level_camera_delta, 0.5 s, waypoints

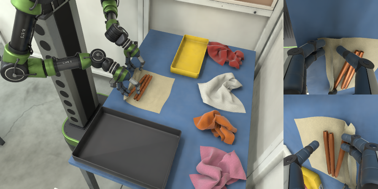R -48 849 754, 43 88 -17, -82 47 32, 47, tips 0 -34 145, 12 30 146, -12 29 146. L -29 871 955, 22 97 -9, 90 -24 -36, 23, tips 0 21 145, 12 -19 147, -12 -19 147. Base. Camera 892, 0 75 66, 100 0 0

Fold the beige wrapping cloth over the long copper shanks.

R500500499500500500515i500512502m500519502 L501500500500500500501t500501500i500499501m500500500 B500500500
